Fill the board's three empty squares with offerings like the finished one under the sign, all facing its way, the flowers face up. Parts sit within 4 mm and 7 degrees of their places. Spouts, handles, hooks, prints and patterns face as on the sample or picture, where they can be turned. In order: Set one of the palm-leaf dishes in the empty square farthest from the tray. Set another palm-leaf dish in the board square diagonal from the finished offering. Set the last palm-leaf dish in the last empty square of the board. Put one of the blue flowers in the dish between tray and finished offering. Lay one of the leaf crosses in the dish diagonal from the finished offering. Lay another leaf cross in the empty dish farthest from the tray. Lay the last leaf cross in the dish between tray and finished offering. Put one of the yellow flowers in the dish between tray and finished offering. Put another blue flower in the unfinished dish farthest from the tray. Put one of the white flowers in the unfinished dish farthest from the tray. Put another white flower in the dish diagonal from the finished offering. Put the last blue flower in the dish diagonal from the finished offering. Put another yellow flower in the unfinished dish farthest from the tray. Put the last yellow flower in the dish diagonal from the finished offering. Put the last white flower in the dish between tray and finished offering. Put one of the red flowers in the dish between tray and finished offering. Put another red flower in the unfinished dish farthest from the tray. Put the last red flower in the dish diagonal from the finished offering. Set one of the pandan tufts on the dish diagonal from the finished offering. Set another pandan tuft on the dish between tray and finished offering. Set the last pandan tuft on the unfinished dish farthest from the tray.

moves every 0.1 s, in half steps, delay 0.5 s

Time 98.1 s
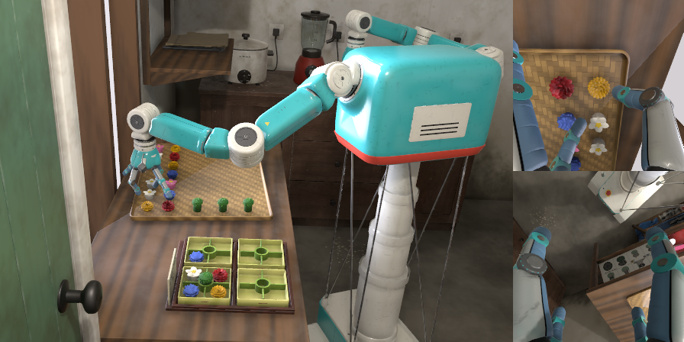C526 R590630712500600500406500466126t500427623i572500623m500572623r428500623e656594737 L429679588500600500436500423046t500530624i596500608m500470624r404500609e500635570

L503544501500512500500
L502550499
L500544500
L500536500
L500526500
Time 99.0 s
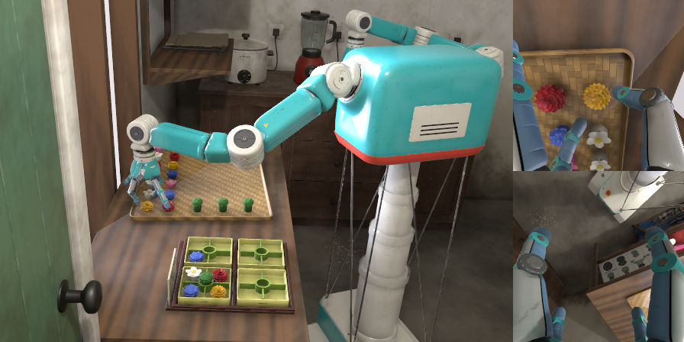C526 R590630712500600500406500466126t500427623i572500623m500572623r428500623e656594737 L429689589500600500432500426046t500530624i596500608m500470624r404500609e499637572

Lt500494500m500506500
hold
Lt500494500m500506500
Lt500494500m500506500
Lt500494500m500506500
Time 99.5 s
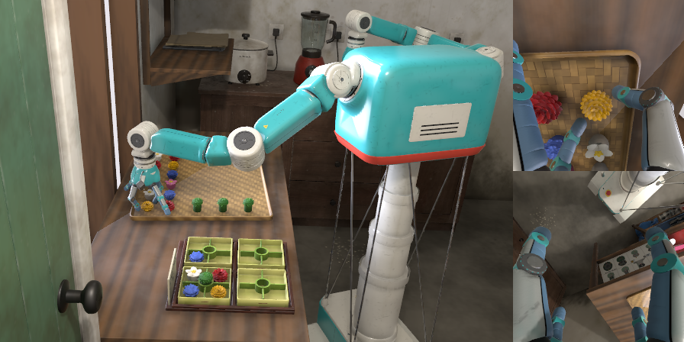C526 R590630712500600500406500466126t500427623i572500623m500572623r428500623e656594737 L429693589500600500432500426046t500530624i596500608m500470624r404500609e500639573

Lt500496500m500504500
Lt500497498i498500501m500505497r501500501
Li497500503m500505497r502500502
L502488499i496500504e503504501
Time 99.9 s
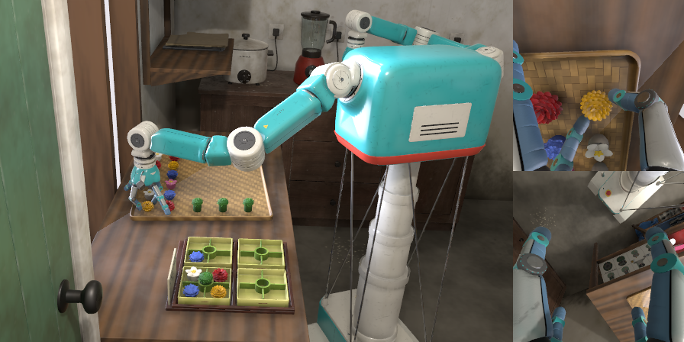C526 R590630712500600500406500466126t500427623i572500623m500572623r428500623e656594737 L429693589500600500432500426034t500523624i596500608m500476624r404500609e500639573

L502468499i496500503r502500502
L508450489i498500502r502500502
L520438474
L539446455500502500500i499500501m500503499
L558464434i499500500
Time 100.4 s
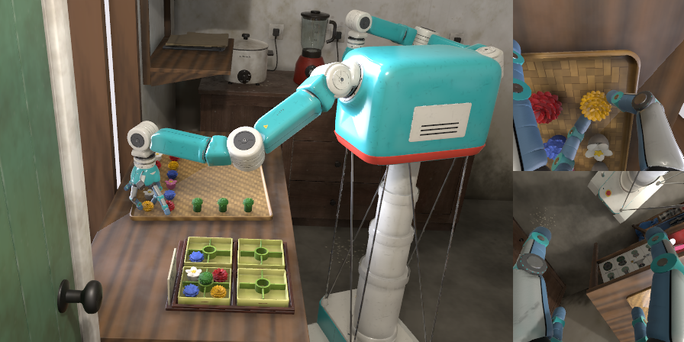C526 R590630712500600500406500466126t500427623i572500623m500572623r428500623e656594737 L429693589500600500432500426031t500521623i595500610m500478623r404500609e500638573

L568482424e569488425
L571494420
L573498419500502500500i499500501
L571500420
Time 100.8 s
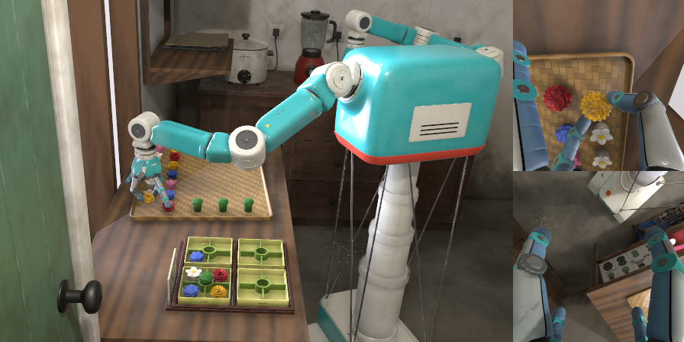C526 R590630712500600500406500466126t500427623i572500623m500572623r428500623e656594737 L431684586500600500432500426030t500521623i592500612m500478623r407500611e501636569

L571500420
L571500420e576500465
L571500420500502500500e576506474
L569500421e575502479
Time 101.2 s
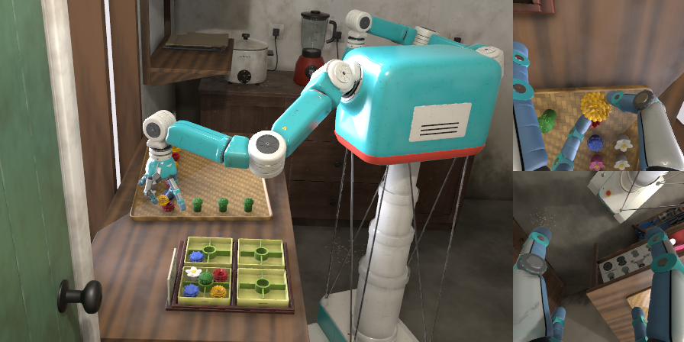C526 R590630712500600500406500466126t500427623i572500623m500572623r428500623e656594737 L445679571500600500432500427030t500521623i591500613m500478623r407500612e515634554

L571500420e573494480
L571500420
L565502425500502500500
L557504436
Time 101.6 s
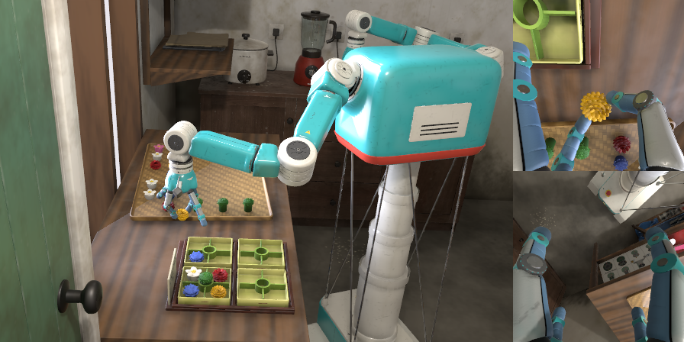C526 R590630712500600500406500466126t500427623i572500623m500572623r428500623e656594737 L461679553500600500431500428030t500521623i590500614m500478623r407500612e532633544

L544508450e538504500
L532512465e523514506
L518512479e513510504
Le505504502
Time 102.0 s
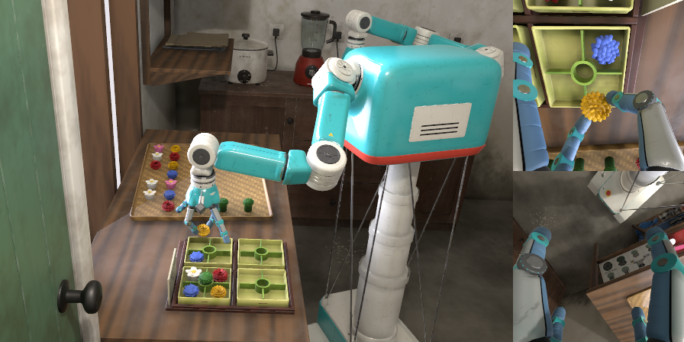C526 R590630712500600500406500466126t500427623i572500623m500572623r428500623e656594737 L476679536500600500430500428030t500521623i590500614m500478623r407500612e548632539

hold
hold
hold
hold
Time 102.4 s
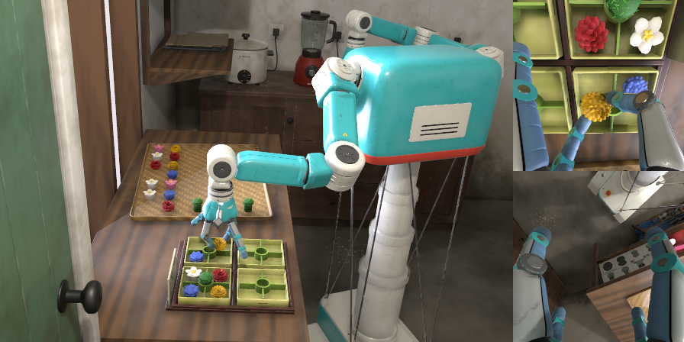C526 R590630712500600500406500466126t500427623i572500623m500572623r428500623e656594737 L486681524500600501430500429030t500521623i590500614m500478623r407500612e557632539

hold
L498498501
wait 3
L501508502
L499518503
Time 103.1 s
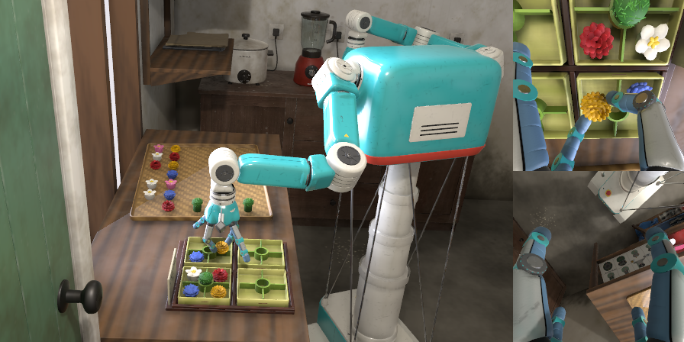C526 R590630712500600500406500466126t500427623i572500623m500572623r428500623e656594737 L487682523500600500430500429030t500521623i590500614m500478623r407500612e558633539

L501526502
L500528500
L500524500
L500518500
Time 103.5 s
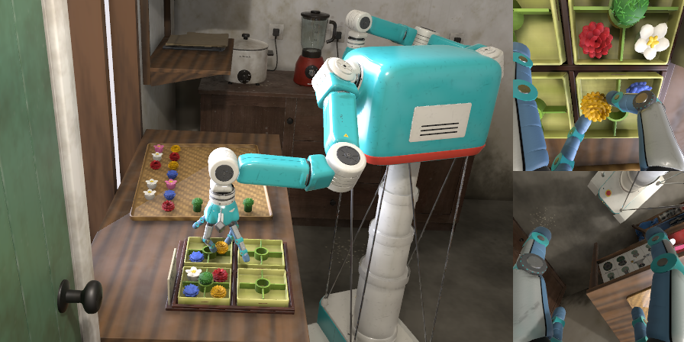C526 R590630712500600500406500466126t500427623i572500623m500572623r428500623e656594737 L487682524500600500430500429030t500521623i590500614m500478623r407500612e558633539

L500510500
hold
hold
Lt500499500
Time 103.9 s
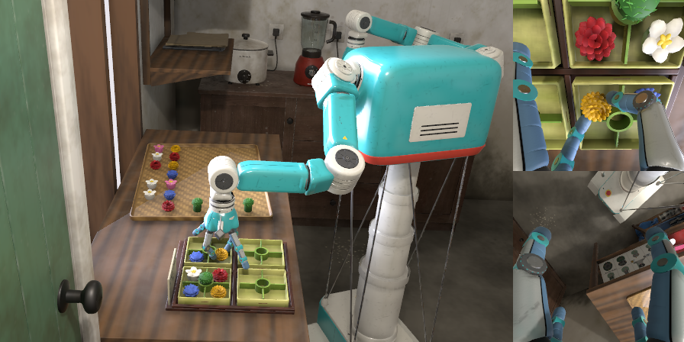C526 R590630712500600500406500466126t500427623i572500623m500572623r428500623e656594737 L487688524500600501430500429030t500521623i590500614m500478623r407500612e558635540

Lm500501500
Lt500501500m500499500
Lt500502500m500498500
Lt500503500m500497500
hold
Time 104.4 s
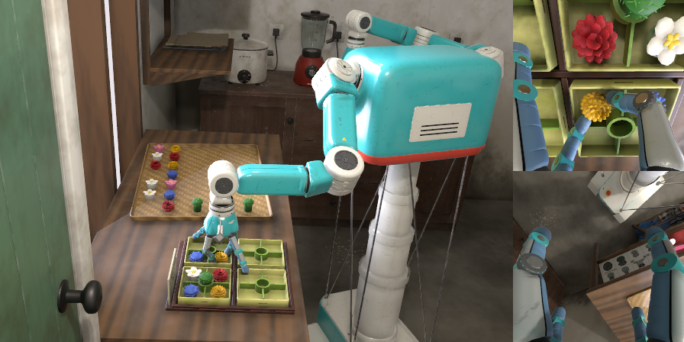C526 R590630712500600500406500466126t500427623i572500623m500572623r428500623e656594737 L487690524500600500430500429030t500521623i590500614m500478623r407500612e557636541

Lt500502500i502500499r499500499
Li504500497r498500498
L502496499i505500496r497500498
L502478499i504500496
